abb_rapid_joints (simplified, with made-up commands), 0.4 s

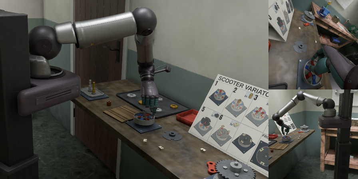R joints 38 77 48 80 103 -89 -10, 514 -180 82, 4 -6 -100, -73 -68 1, 9, tips 16 30 124, 16 64 126, 6 44 67, -10 40 59, -21 39 54. Torso joints 849. Base. Camera -611 -820 624, 79 52 -33, 57 -82 7
MoveAbsJ [38.3,76.6,48.4,79.7,102.9,-89.4,-9.9], v10, fine, tool0;
g_MoveTo 9.0;
Set_thumb [15.6,29.9,124.3];
Set_index [15.7,63.7,125.8];
Set_middle [6.4,44.2,67.5];
Set_ring [-9.6,40.4,59.1];
Set_little [-21.3,38.9,54.0];
Set_torso [849.0];
Set_base [0.0,0.0,0.0];

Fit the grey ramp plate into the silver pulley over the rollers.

MoveAbsJ [46.9,71.1,45.2,91.8,87.9,-77.9,-18.0], v150, fine, tool0;
g_MoveTo 8.2;
Set_thumb [15.3,29.6,124.5];
Set_index [15.6,63.6,125.8];
Set_middle [6.4,43.2,71.5];
Set_ring [-10.6,41.5,64.1];
Set_little [-21.3,39.0,57.5];
Set_torso [847.5];
